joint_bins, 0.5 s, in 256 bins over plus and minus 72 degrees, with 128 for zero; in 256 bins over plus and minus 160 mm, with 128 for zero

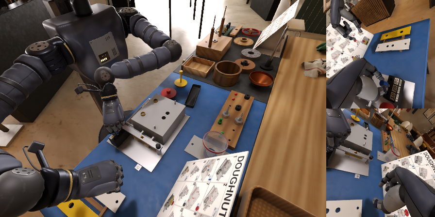R joints 83 67 -76 80 118 -77 -59, 543 -371 167, 0 0 -100, 34 94 0, 18, tips 15 24 124, 15 70 125, 6 44 74, -10 40 66, -21 38 59. L joints 81 -9 -91 102 46 -79 72, 364 -225 97, 0 0 -100, -75 67 0, 3, tips 18 -34 124, 17 -59 125, 7 -45 63, -11 -43 56, -22 -42 51. Torso joints 620. Base. Camera 762 -371 625, -43 50 -75, 80 60 -5

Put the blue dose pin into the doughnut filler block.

128 128 128 128 128 128 128 50 128 128 128 128 128 128 128 128 128 128 128 128 128 128 128 127 128 126 128 126 128 129 0 127 128 128 128 128 128 128 128 128 128 128 128 128 128 128 128 128 128 128
